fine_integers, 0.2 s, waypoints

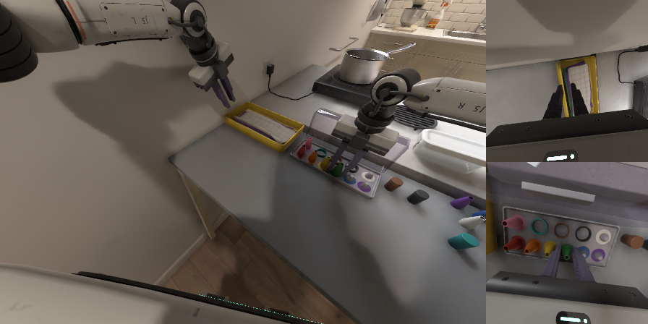R 526 -230 24, 0 0 -100, -50 -87 0, 30. L 679 158 141, 39 -19 -90, 77 -46 43, 20. Base. Head 10 48. Camera 148 14 425, 66 12 -74, 17 -98 0
52650,-22971,2431,30356,-8089,45,2951,67854,15848,14114,23828,13661,3536,2021,0,0,0,1753,8379

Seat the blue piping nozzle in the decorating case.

52666,-23070,3331,30264,-8248,59,2951,67858,15852,14060,23690,13597,3570,2021,0,-3,-1,1751,8373
